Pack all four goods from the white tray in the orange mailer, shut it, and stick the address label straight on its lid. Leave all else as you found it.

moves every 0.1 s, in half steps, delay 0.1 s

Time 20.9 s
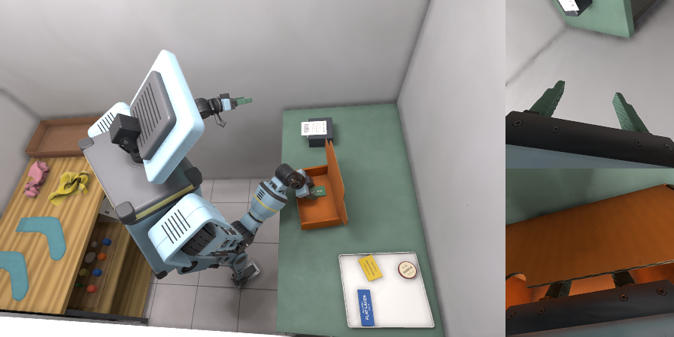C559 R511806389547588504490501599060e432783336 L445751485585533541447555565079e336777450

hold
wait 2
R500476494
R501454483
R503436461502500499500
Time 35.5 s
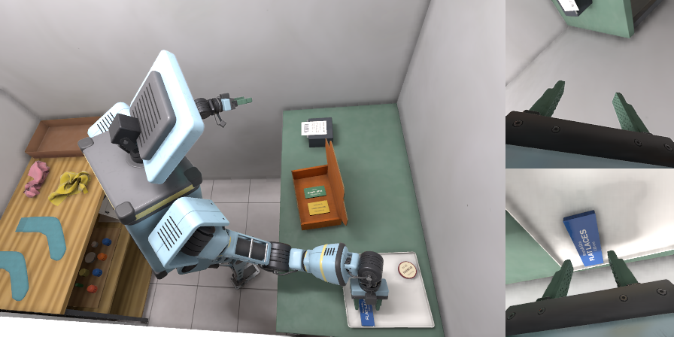C559 R545802274499590456600500497057e471768312 L445751485585533541447555565079e336777450

R500528500
R498518501
hold
hold
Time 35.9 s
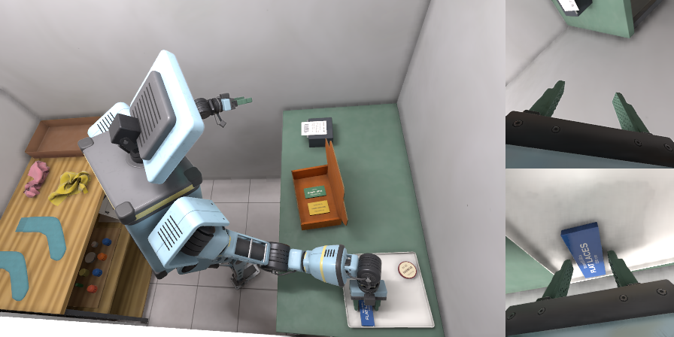C559 R545806274499590456600500498057e470769312 L445751485585533541447555565079e336777450

R500500500500500500497
R500500500500500500496
hold
R500498500500500500497
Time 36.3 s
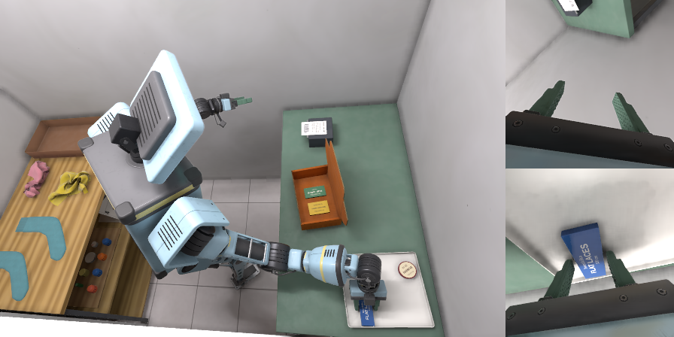C559 R545806274499590456600500498050e470769312 L445751485585533541447555565079e336777450

hold
R500500500500500500497
hold
R500500500500500500497
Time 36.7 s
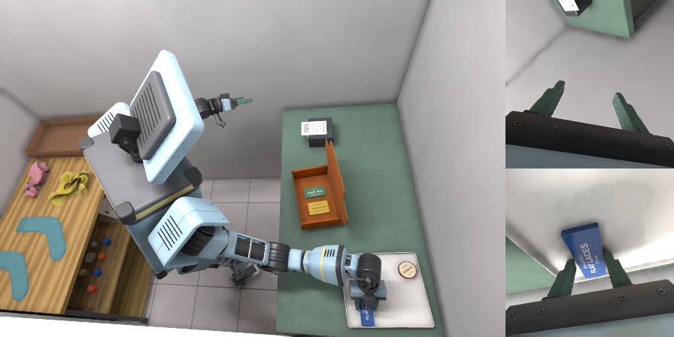C559 R545806274499590456600500498044e470769312 L445751485585533541447555565079e336777450

hold
R500500500500500500497
hold
hold
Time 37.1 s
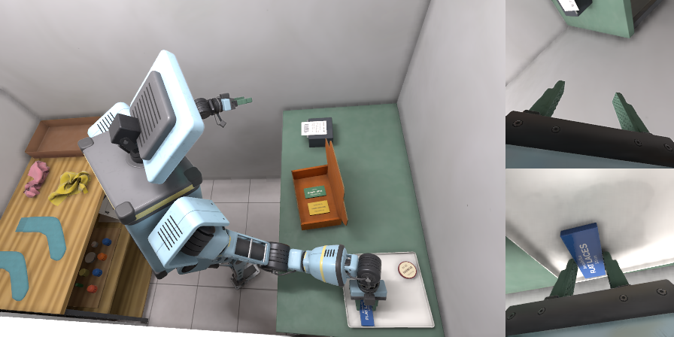C559 R545806274499590456600500498042e470769312 L445751485585533541447555565079e336777450

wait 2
R499480503
R497456505500498500500
R493436519499484498500
R485426534499470496500e477518499
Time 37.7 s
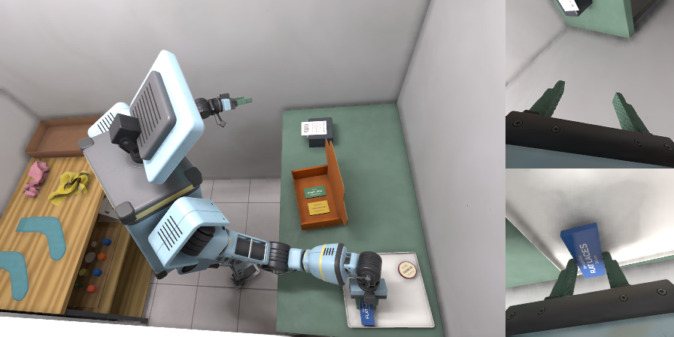C559 R544798276502590456600499502042e470769313 L445751485585533541447555565079e336777450

R478430549500466494500
R472442559500464494500
R467454569499464496500e463524543
R465460574499464496500e461520575
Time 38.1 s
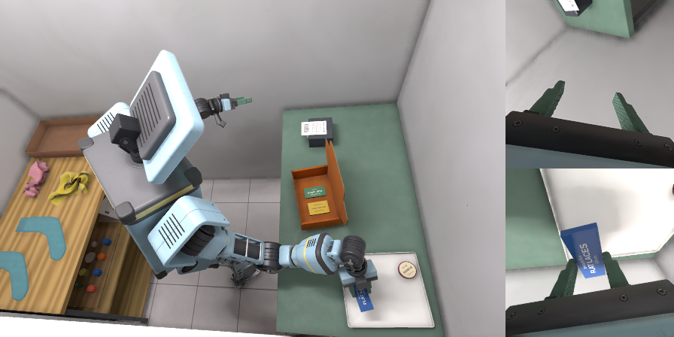C559 R538784290519589458595494532042e462774316 L445751485585533541447554565079e336777450

R463466581498464494500e456516593
R461470582496464495500e450510595
R456476587496464495500e442504602
R457476589496466493500e437496599
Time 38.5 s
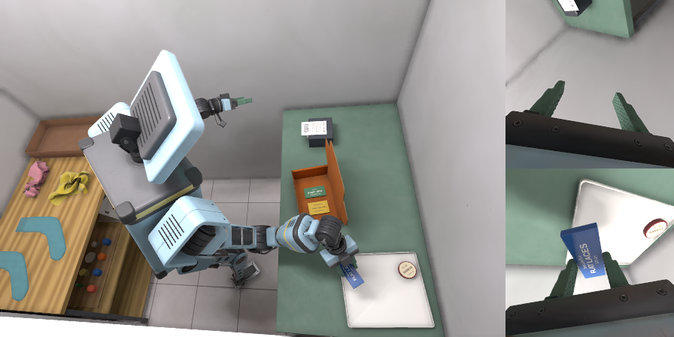C559 R530778305533587463584491554042e451777337 L445751485585533541447555565079e336777450

R456482593494466495500e431500574
R457484597492464496500e432506538
R456488600493464498500e437512513
R458492601496464499500e448514493
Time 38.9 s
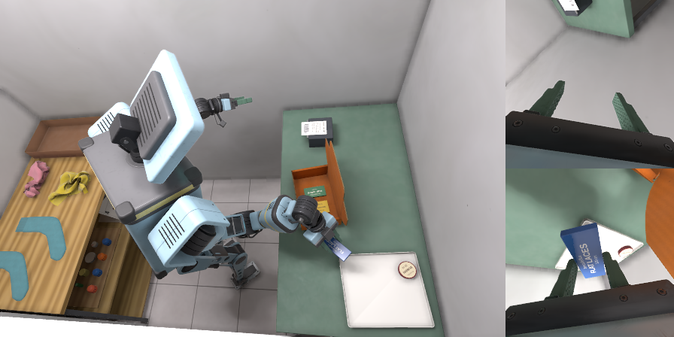C559 R519774329546584470564492577042e437778348 L445751485585533541447555565079e336777450

R461498604496464499500e464518473
R466502605494464502500e478516471
R470506604495464504500e486508483
R476506604495464506500e494500495
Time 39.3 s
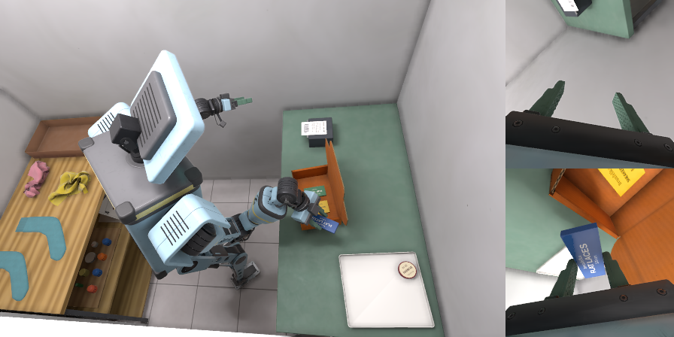C559 R512774352552583480541496591042e431781343 L445751485585532541447555565079e336777450

R482512602496464508500e506500498
R487516598496464508500e510498505
R494518594499464509500e509494516
R498518593500464508500
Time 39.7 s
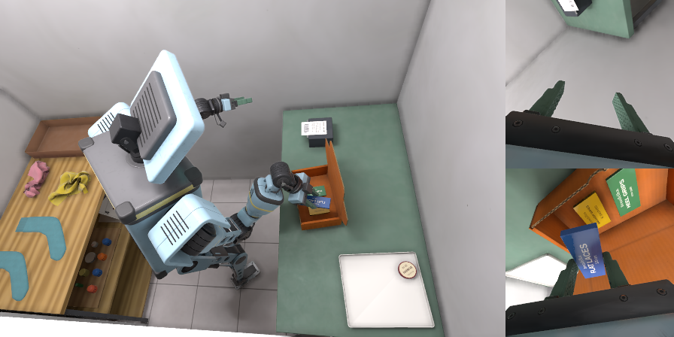C559 R510777370551586490519500598042e432780345 L445751485585533541447555565079e336778450

R501522590500466508500
R504526585501466510500
R504528566500472508500
R503526543500480506500
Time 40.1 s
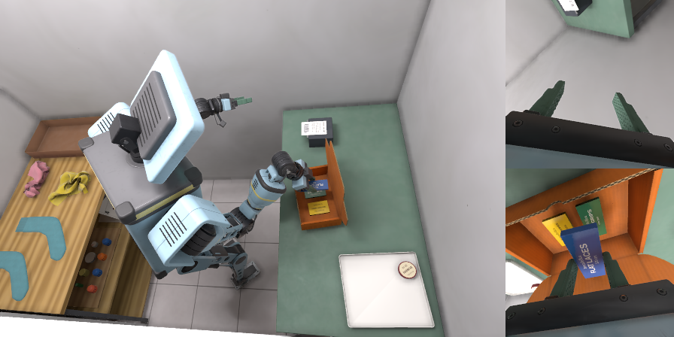C559 R510783389545589502493501600042e434777350 L445751485585533541447555565079e336777450

R502514518501490504500
R501504504
hold
hold
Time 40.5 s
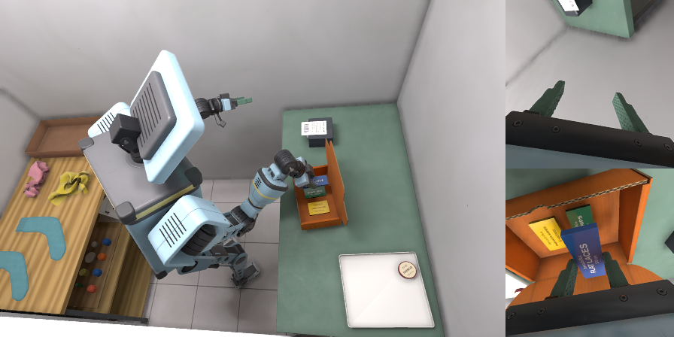C559 R511784390544590504490500600042e434777350 L445751485585533541447555565079e336777450

R500512500
R500528500
R498546501500498500500e499514465
R498556501e503516455
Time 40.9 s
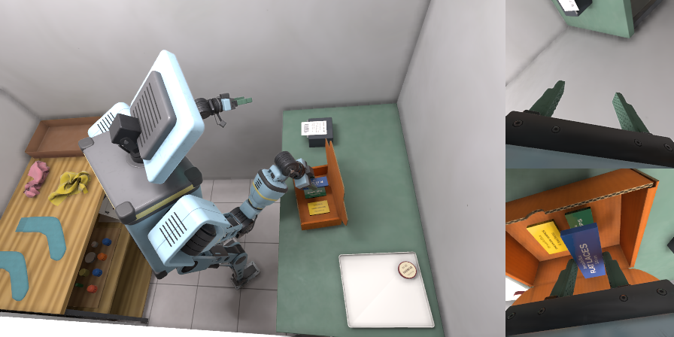C559 R510791391544589504489500599042e434779347 L445751485585533541447555565079e336777450

R500562500e494514466
R500558500
R500544500
R500526500
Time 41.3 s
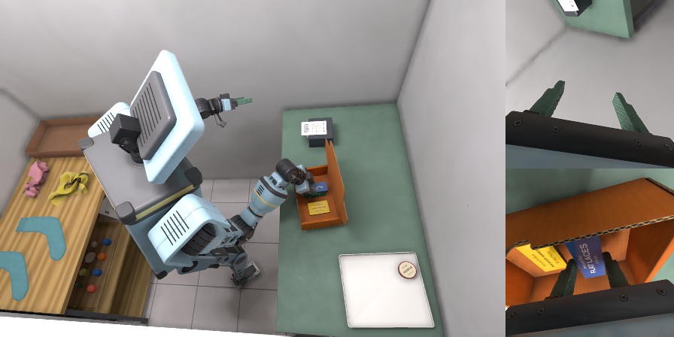C559 R511802391544589505489500599042e432781341 L445751485585533541447555565079e336777450

R500516500
R500512500500500500512
hold
hold
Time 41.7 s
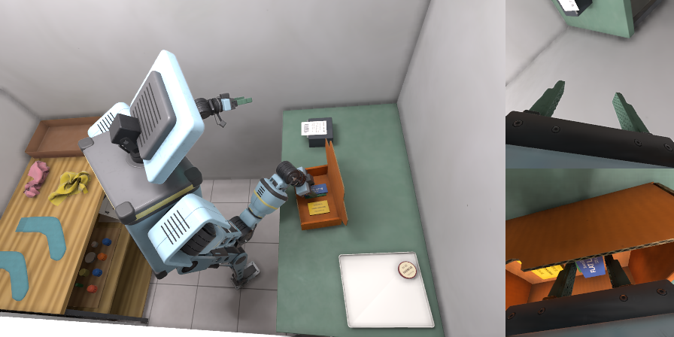C559 R510804391544590505489500599054e431781341 L445751485585533541447555565079e336777450

hold
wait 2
R500480494
R502458485
R506440458
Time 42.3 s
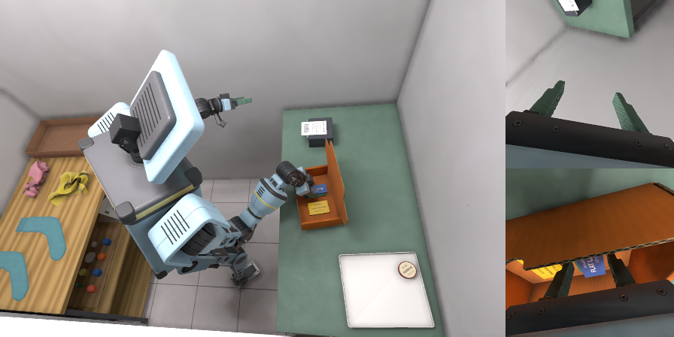C559 R511800389544589505489500599054e432781341 L445751485585533541447555565079e336777450

R510434432501498497500
R513440414503492495500
R516452403501488491500
R519462400503486491500
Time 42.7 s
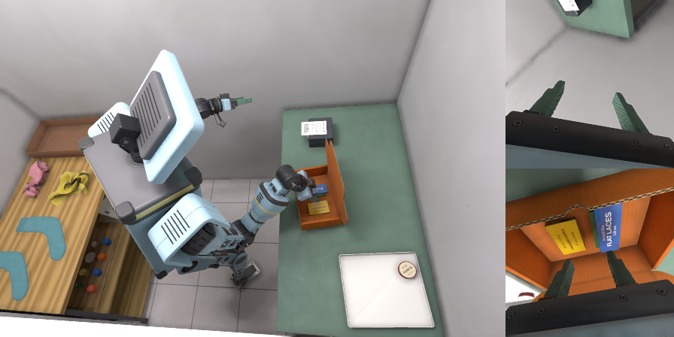C559 R513787372548587508484499599054e434783332 L445751485585533541447555565079e336777450

R521468399504488492503
R525472398505490494500
R526476395503492497500
R530478396503496497500
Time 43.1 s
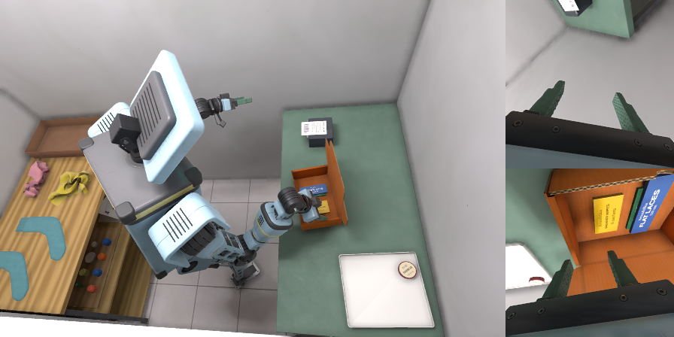C559 R518780349551585515476497597057e437784318 L445751485585533541447555565079e336777450

R535482399504500499505
R543486403
R552490404503504501500
R564494411501506504500
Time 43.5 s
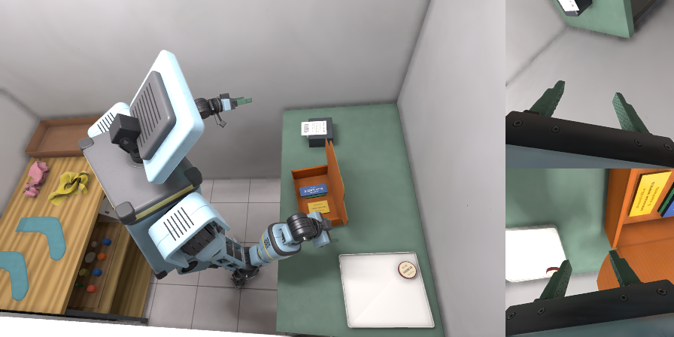C559 R526777330551584517476495597062e443782308 L445751485585533541447555565079e336777450

R576498422501508504505
R588502435499510504500
R596504447499512504500
R602508458497512503500
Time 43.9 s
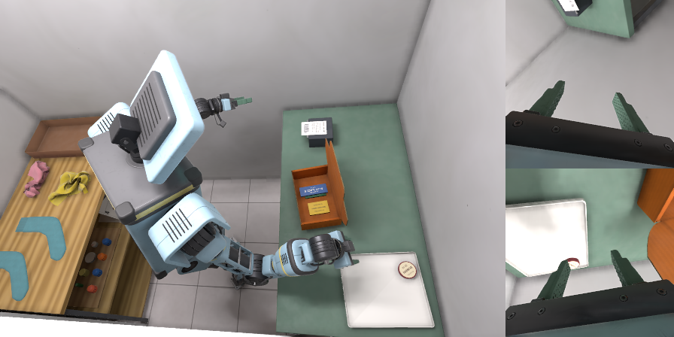C559 R546777313549586515483493598067e457776302 L445751485585533541447555565079e336777450

R605512467497512503503
R608516477494512502500
R610520482494512500500
R607530485494512500500
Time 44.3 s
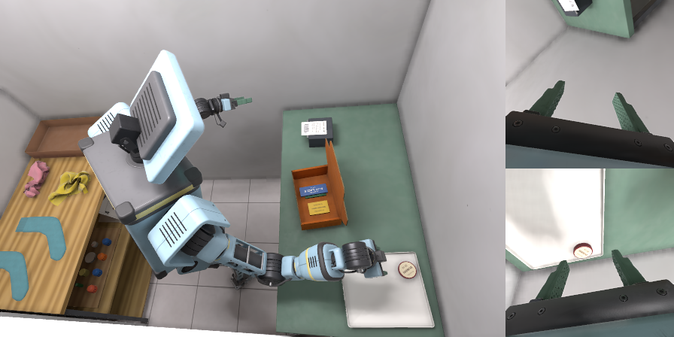C559 R569781307548587508492495600070e473766303 L445751485585533541447555565079e336777450

R598538490493510498500
R570544495493508498500
R542542499493506498500
R519526500
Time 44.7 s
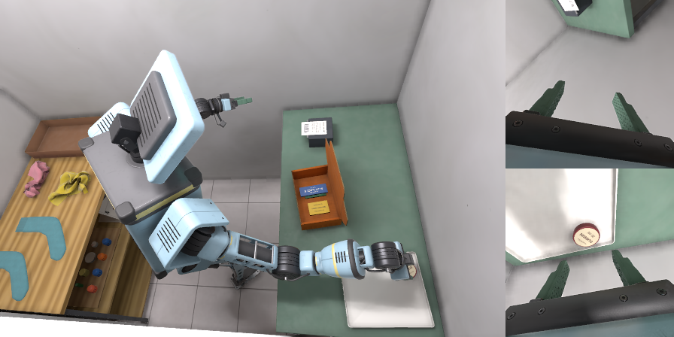C559 R584789305548588502498499600070e482757305 L445751485585533541447555565079e336777450

R505510503
hold
hold
hold
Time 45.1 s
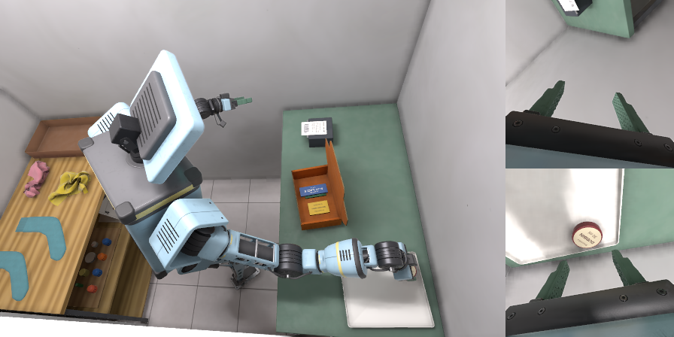C559 R585790305549587501498500600070e482757306 L445751485585533541447555565079e336777450

hold
R503514501
R504528501
R504544501
